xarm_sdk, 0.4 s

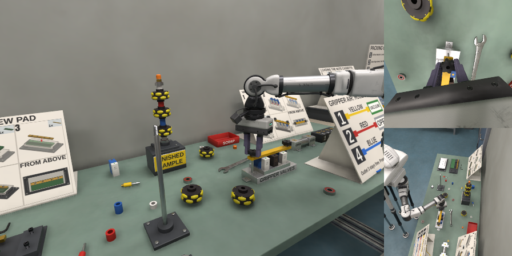R 675 2 953, 0 0 -100, 83 55 0, 30. Base. Camera 82 354 1238, 93 -22 -28, -25 -97 -5
arm.set_servo_cartesian([675.2, 2.5, 952.8, -179.9, -0.1, 123.6])
arm.set_gripper_position(229)
base.move(0.0, 0.0, 0.0)

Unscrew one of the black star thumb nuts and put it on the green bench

arm.set_servo_cartesian([676.0, 2.0, 953.6, -180.1, 0.5, 178.3])
arm.set_gripper_position(0)
base.move(0.0, -0.1, 0.0)
